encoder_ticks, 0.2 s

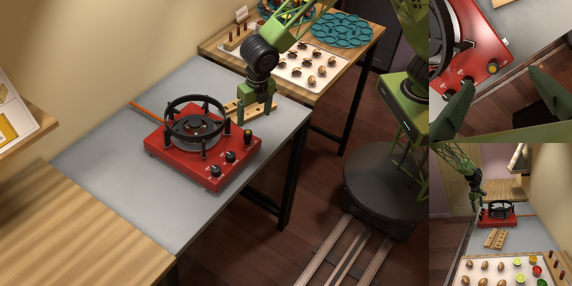R joints -15 31 100 0 49 86, 811 195 985, 0 0 -100, -95 -33 0, 90. Torso joints 545. Base. Camera 1143 1233 1998, -13 -68 -72, -98 19 0
1883,2403,3180,2048,2609,3022,90,545,0,0,2048

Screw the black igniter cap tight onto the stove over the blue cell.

1883,2360,3206,2048,2627,3021,104,544,0,0,2048
